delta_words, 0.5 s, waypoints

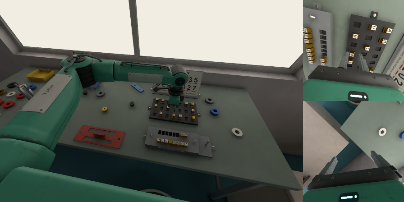R 601 335 197, 0 100 -1, -70 1 71, 110. L 108 488 414, 0 100 0, 18 0 98, 30. Base. Camera 566, 0 72 70, 100 0 0

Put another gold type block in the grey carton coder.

R right 0 L left 15 down 28 away 51 tipaway 0 B500500500
